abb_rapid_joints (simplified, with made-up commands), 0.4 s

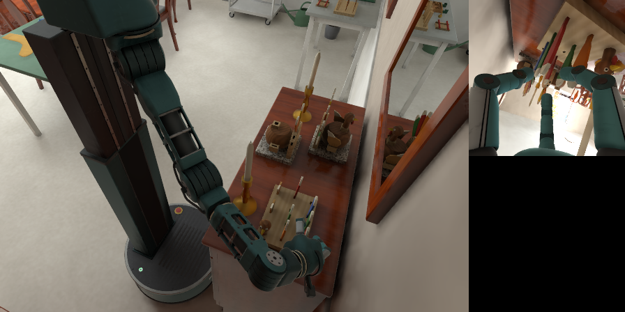R joints 32 47 48 60 -81 167, 603 -98 154, -3 80 -61, -100 -2 3, 43, tips 0 -30 152, 26 15 152, -26 15 152. Torso joints 775. Base. Camera 546 -511 899, -24 61 -76, 92 40 3
MoveAbsJ [31.6,47.5,48.4,59.7,-81.3,166.7], v10, fine, tool0;
g_MoveTo 43.1;
Set_thumb [0.0,-29.8,152.1];
Set_index [25.7,14.8,152.5];
Set_middle [-26.1,15.1,152.1];
Set_torso [775.4];
Set_base [0.0,0.0,0.0];

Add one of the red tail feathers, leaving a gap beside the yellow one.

MoveAbsJ [31.0,46.7,47.9,59.8,-80.0,165.7], v30, fine, tool0;
g_MoveTo 38.3;
Set_thumb [0.0,-26.8,152.1];
Set_index [22.7,12.8,152.5];
Set_middle [-23.1,13.6,152.1];
Set_base [-0.1,0.0,0.0];
